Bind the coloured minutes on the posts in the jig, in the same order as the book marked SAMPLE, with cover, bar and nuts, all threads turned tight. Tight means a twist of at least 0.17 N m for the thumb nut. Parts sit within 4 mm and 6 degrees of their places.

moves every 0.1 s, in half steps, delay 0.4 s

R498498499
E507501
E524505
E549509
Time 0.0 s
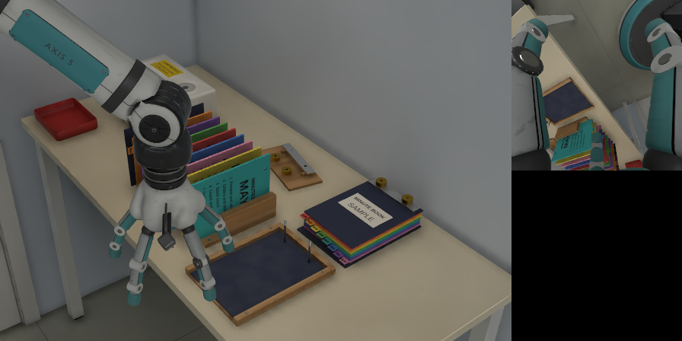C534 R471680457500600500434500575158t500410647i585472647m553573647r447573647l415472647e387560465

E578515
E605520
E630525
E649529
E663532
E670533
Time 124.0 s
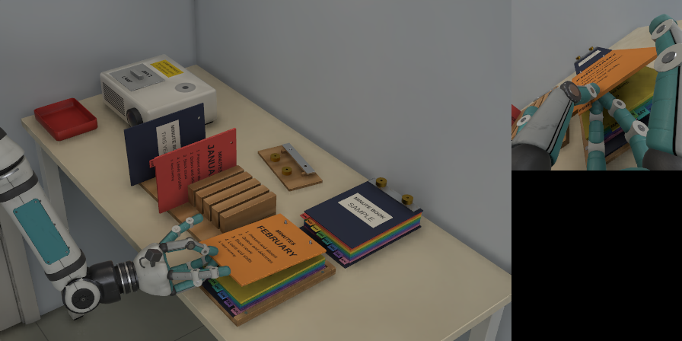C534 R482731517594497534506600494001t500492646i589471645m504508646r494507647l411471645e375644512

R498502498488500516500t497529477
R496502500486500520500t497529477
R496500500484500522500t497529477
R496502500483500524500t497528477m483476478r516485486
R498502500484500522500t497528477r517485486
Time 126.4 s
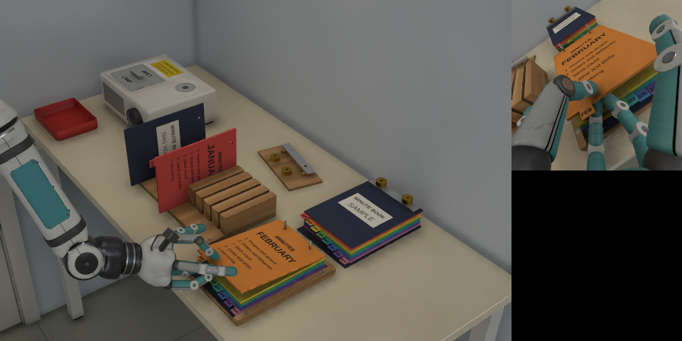C534 R482735516590532531476593472009t500488645i589471645m506513647r492509645l411471645e374628514

R467484475
R461464475502500502500
R459444475504500502500t500499501i509497495m501499500r502498500l491497495
R464448489516502508500t500498501i513496492r503496499l484495491
R470468505528504515500i517494490m502498500r504495498l484495491
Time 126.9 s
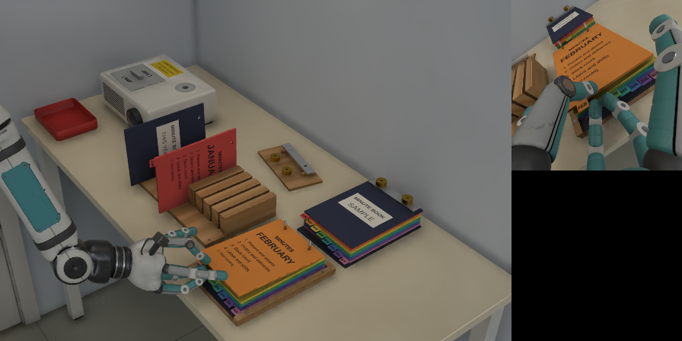C534 R478734514590532530476593472014t500488646i589471645m506514647r488513647l411471645e373626511

R480482518532504517500i514495491l485495490
R484488520534504519500t500499500i509497493l491497492
R486490522534504519500i506498495
R484490522534504519500l496499496
R484490522534504519500l498499498
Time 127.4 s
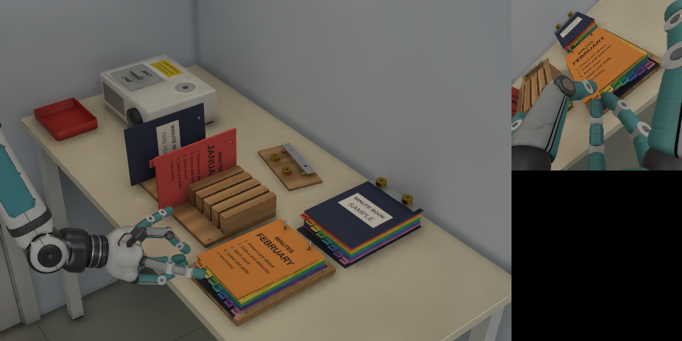C534 R468724510588535533468594486013t500487646i604466636m508512647r490513648l396466636e368614508

R484490522534504517500i504499497
R486492522534504517500
R486492522534504519500
R484492522534504519500
R484492522534504519500
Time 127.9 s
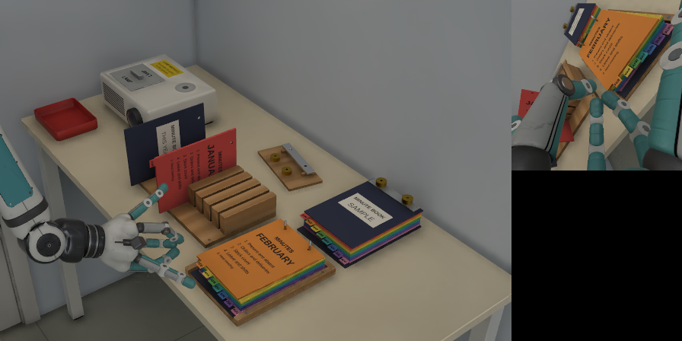C534 R464722516583538541452586517013t500486646i611464631m508512647r491512647l392465634e366609509

R483492524534504519500
R481492530534506519500
R477492540534506519500
R475494551534506519500
R471498563532506521500
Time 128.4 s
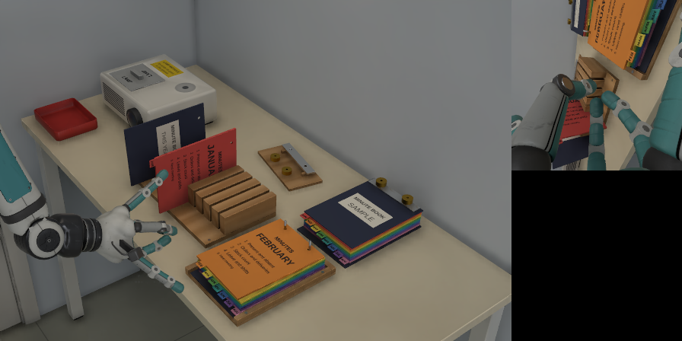C534 R460721522578537550440567544013t500486646i613463629m508512647r491512647l393465634e366608509

R468498575532506521500
R464498587530508521500
R460500597530508523500
R460500595528508521500
R464500587526506519500
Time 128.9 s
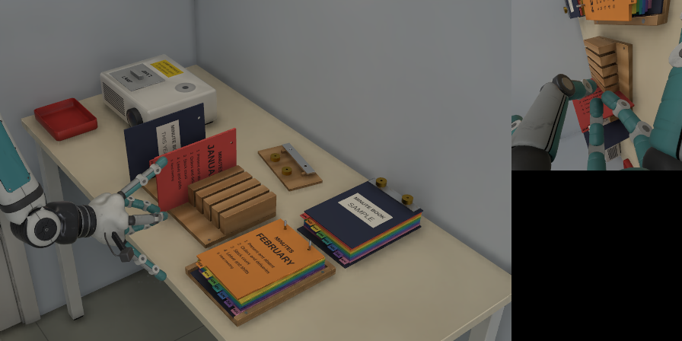C534 R454720536575535556433538564013t500486646i613463629m508512647r491512647l393465634e366605513

R470500571520504516500
R477500552514504512500
R487498528508502506500
hold
hold
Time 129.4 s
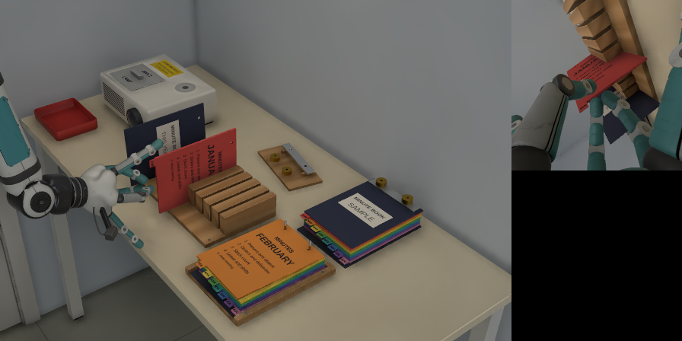C534 R444720560572535560434506575013t500486646i613463629m508512647r491512647l393465634e368602526

R498498498
R498498500
R504500504
R512500510
R518502514
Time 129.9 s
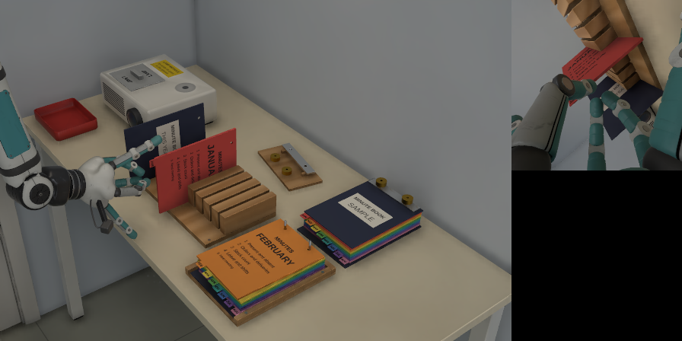C534 R442720566571535561435500576013t500486646i613463629m508512647r491512647l393465634e368601531

R522502516
R520500514502500498500
R516498512
R514498512
R512498512
